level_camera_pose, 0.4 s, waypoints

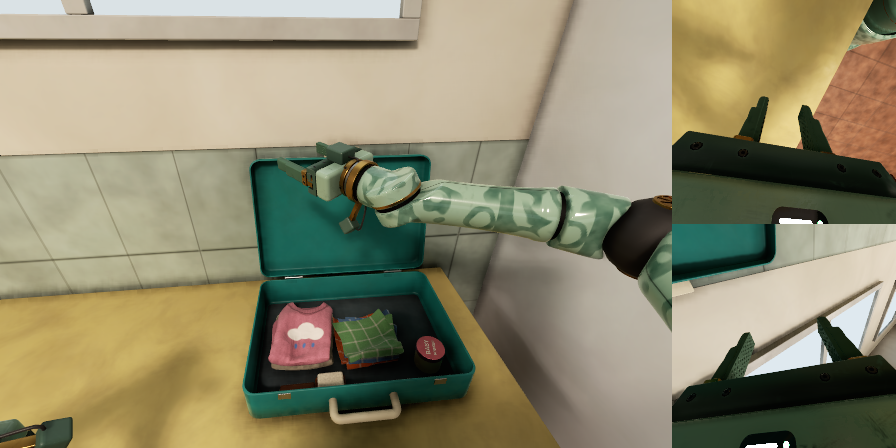R -59 168 539, -71 -7 70, -70 11 -70, 82. L -347 454 112, 0 100 1, 19 1 -98, 40. Base. Head -19 30. Camera 1410, 0 50 86, 100 0 0
R485542385429493570430511430082 L413613278500600501519501402040 B500500500 E500500

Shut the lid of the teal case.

R503551395465515593406501465082 E501501
